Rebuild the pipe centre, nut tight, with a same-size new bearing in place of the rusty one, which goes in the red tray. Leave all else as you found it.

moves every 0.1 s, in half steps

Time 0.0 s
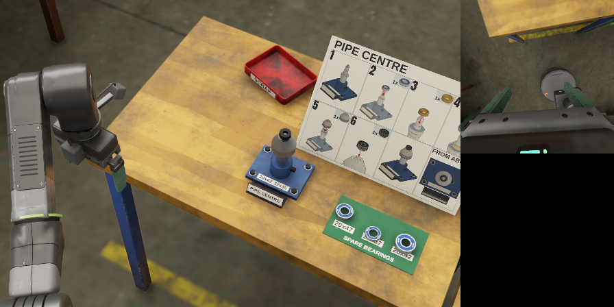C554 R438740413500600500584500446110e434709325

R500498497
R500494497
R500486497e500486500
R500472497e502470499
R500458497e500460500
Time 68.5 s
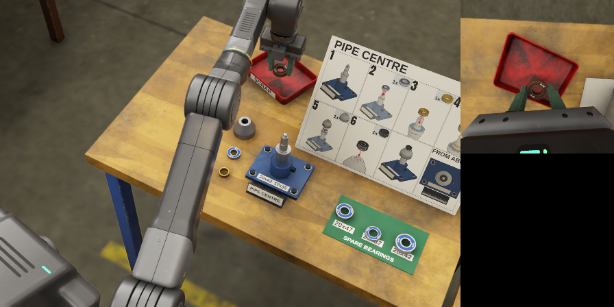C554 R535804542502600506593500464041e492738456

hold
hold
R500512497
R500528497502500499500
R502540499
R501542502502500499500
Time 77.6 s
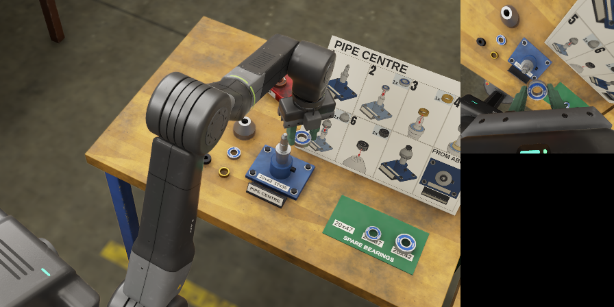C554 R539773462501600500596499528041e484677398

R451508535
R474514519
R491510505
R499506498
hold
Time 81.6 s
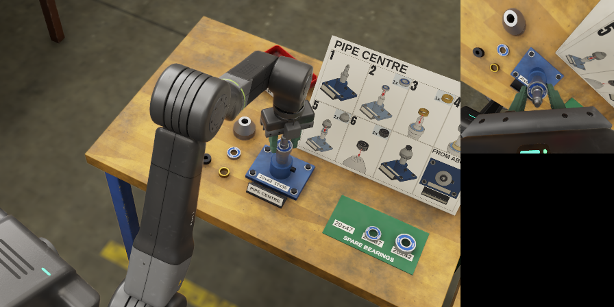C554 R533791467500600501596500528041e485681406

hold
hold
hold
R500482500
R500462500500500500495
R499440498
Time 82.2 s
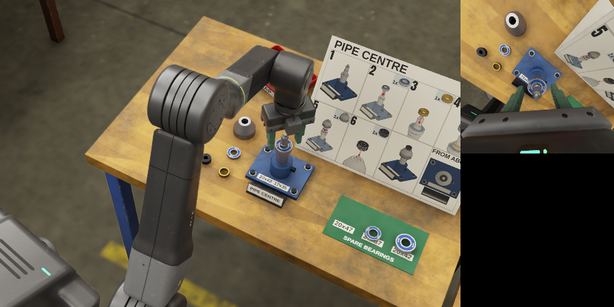C554 R533785467500600500596500528056e484680404

R495428497
R480440498
R462464498
R433488498
R411508495
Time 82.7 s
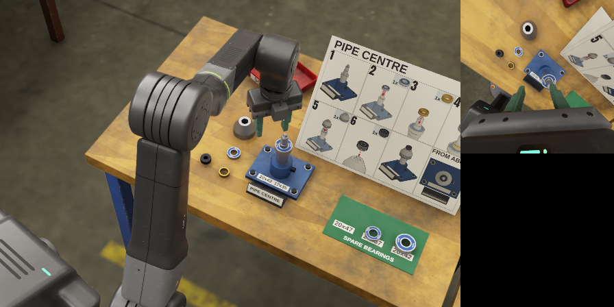C554 R522775467500600500596500528051e478676397

R405526495
R411542498
R423560498
R438574497
R453584497
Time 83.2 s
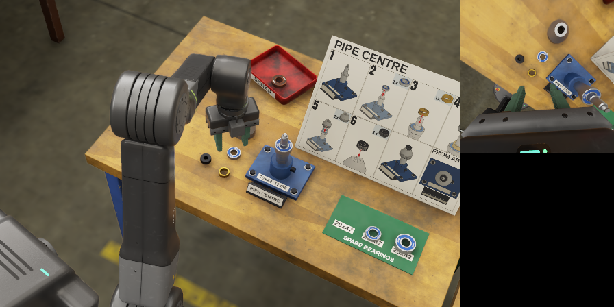C554 R502788466500600500596500528051e471675398

R469590497
R483580498
R493562498
R499538498
R499518498
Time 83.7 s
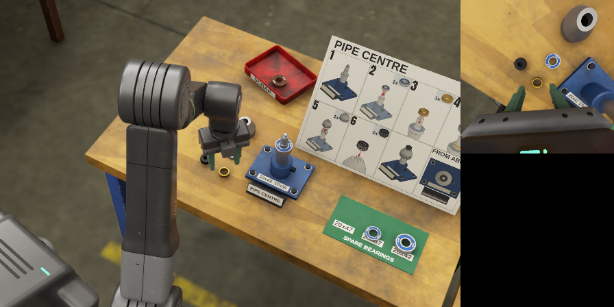C554 R498807466500600500596500528051e471680409

hold
hold
hold
R500520497500500500491
R500540497
R500542497
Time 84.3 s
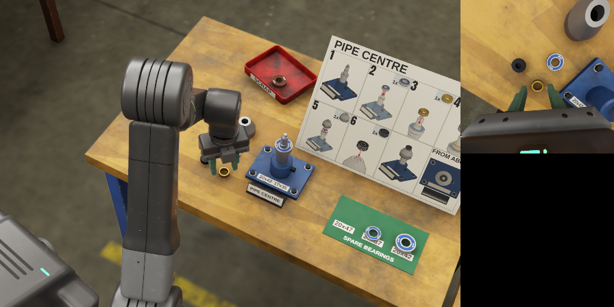C554 R498813466500600500596500528042e472682413

R500530497
R499514498
hold
hold
R502498499500500500460
R502498499500500500460
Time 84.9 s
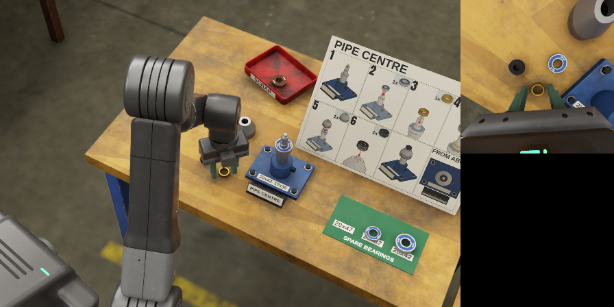C554 R498816466500600500596500528042e472684416

R500500497500500500460
hold
hold
R499498498500500500460
hold
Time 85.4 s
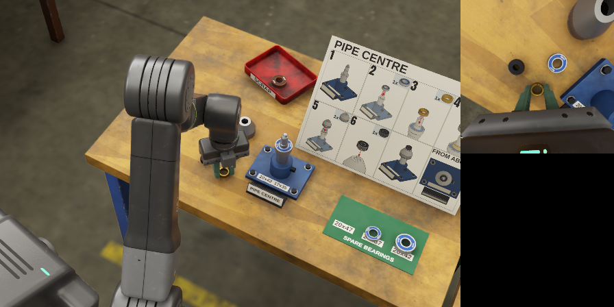C554 R498816466500600500596500528026e472684416

hold
hold
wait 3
R502470499
R502438499
R503414497
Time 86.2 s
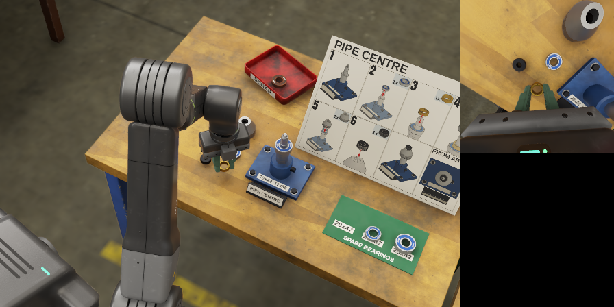C554 R498808466500600500596500528025e472681411

R506406498
R516402497
R527404498
R541410500
R557420500
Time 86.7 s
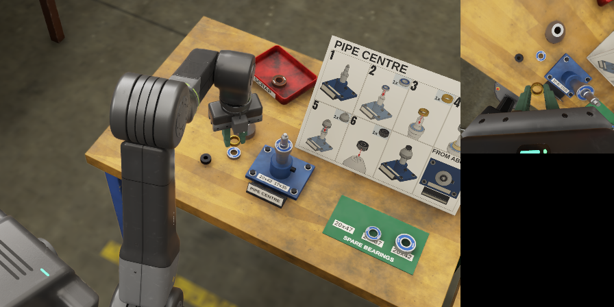C554 R504784466500600500596500528025e471674396

R572434500
R582450500
R591468501
R591484501
R572502500
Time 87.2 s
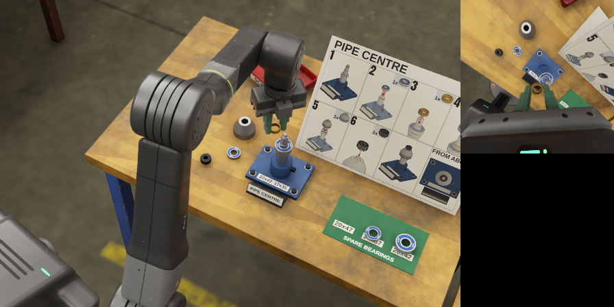C554 R529773467500600500596500528025e479676397

R547516498
R522516498
R506510498
hold
R497502500
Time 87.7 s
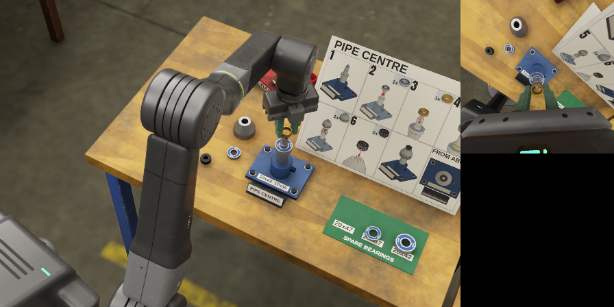C554 R533776467500600500596500528025e482677400

hold
hold
R499508498
R497520497
R497530497
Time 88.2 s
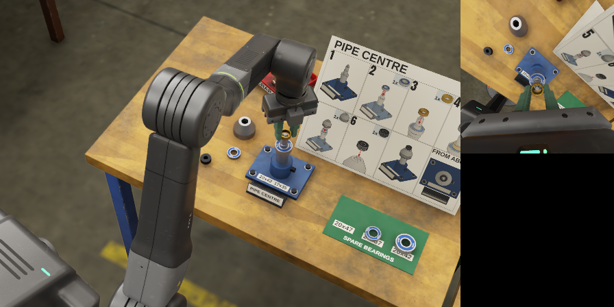C554 R533778467500600500596500528025e483678401

R499532498
R499530498
R499526498
R499520498
R499516498
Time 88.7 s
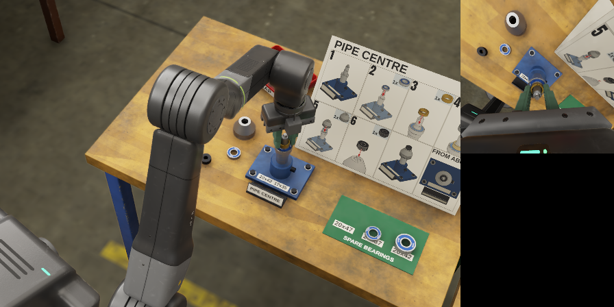C554 R533787467500600500596500528025e484680404

R500510497
hold
hold
R499500498500500500516
hold
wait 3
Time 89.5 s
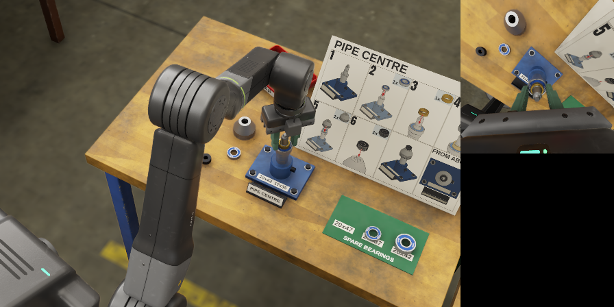C554 R533788467500600500596500528041e485680405

hold
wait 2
R500486497
R499470498500500500518
R499450498
R496440498
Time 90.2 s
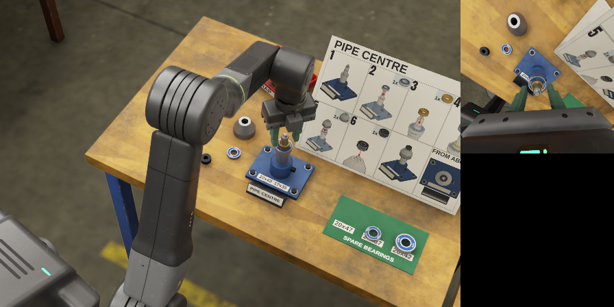C554 R533782467500600500596500528041e483679402

R484448505
R466466515
R442488527
R424506536
R418528539
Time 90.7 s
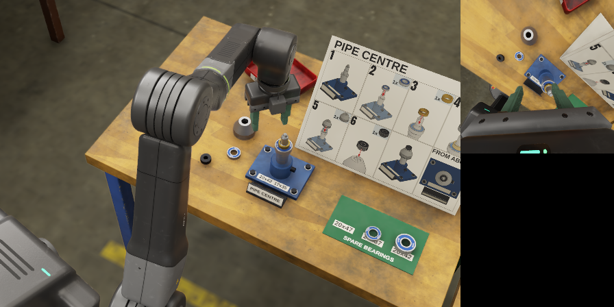C554 R521775473500600500596500528059e478677401

R424544536
R436562529
R450576521
R466586515
R476590509
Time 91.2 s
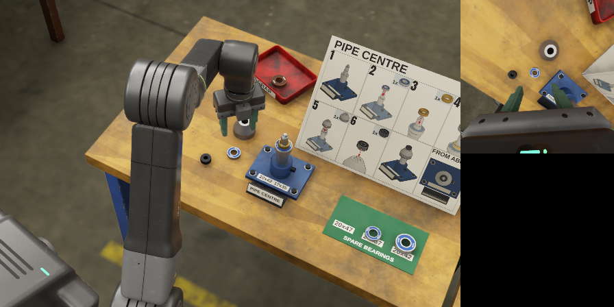C554 R506793480500600499596500528059e474682412

R488578505
R494560499
R499534498
R499516498
hold
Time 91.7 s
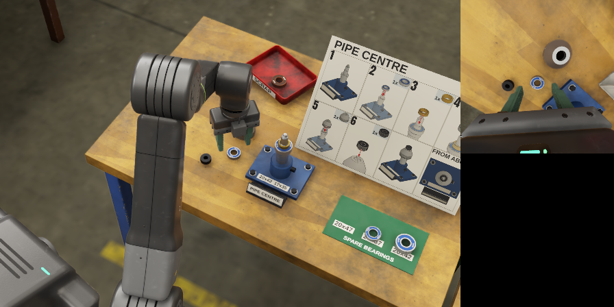C554 R504807481500600500596500528059e475687419

hold
hold
hold
R502520499500500500491
R502540499
R500542500
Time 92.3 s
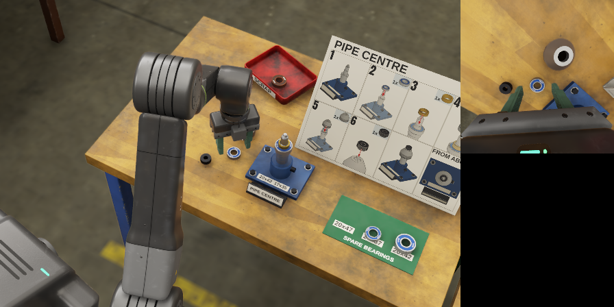C554 R504811481500600500596500528059e475689422

R499530498
R499514496
R500504497
hold
R500498500502500499460
